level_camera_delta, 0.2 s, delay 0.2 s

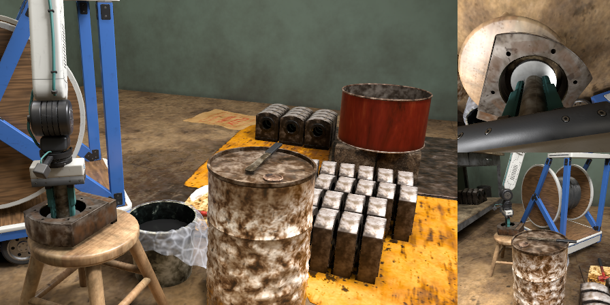R -378 470 953, 0 100 0, -98 0 -21, 30. Camera 807, 0 32 95, 100 -2 0

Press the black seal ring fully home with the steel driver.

R500498501500500500490
